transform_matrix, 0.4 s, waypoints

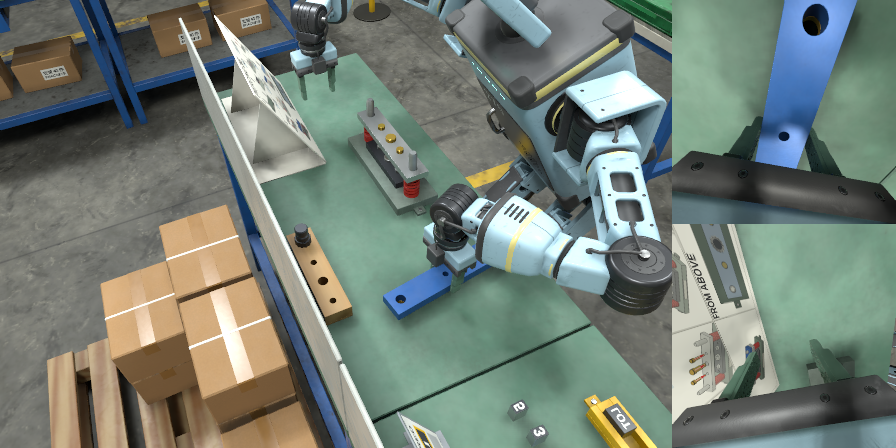R 499 -302 973, -1 0 -100, -99 -11 1, 70. L 394 314 874, 0 0 -100, -25 97 0, 56. Base. Camera 744 922 1811, -14 -66 -74, -96 28 -7
right matrix: 0.113 -0.994 -0.009 0.499 -0.994 -0.113 -0.003 -0.302 0.002 0.010 -1.000 0.973; gripper: 0.070
left matrix: -0.968 -0.252 0.002 0.394 -0.252 0.968 -0.003 0.314 -0.001 -0.004 -1.000 0.874; gripper: 0.056
base: 0.000 0.000 0.000

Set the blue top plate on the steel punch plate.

left matrix: -0.943 -0.333 0.007 0.395 -0.333 0.943 -0.002 0.293 -0.006 -0.004 -1.000 0.912; gripper: 0.046
